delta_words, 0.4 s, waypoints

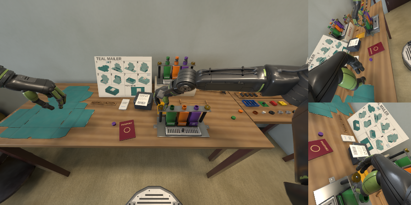R 38 383 389, 0 100 0, -61 0 79, 35, tips 14 22 124, 24 72 125, 6 72 125, -10 41 65, -22 40 59. L -397 293 294, 0 100 0, -88 1 -47, 14, tips 15 -32 124, 23 -61 126, 7 -61 125, -10 -40 66, -21 -39 59. Base. Head 0 43. Camera 531, 0 68 73, 100 0 0

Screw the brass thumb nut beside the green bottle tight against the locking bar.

R away 2 ccw 34t500500499i500500500m500500500r500499500l501499501 L right 0t500500500i500499500m500499499r500500500l500500500 B500500500 E500500
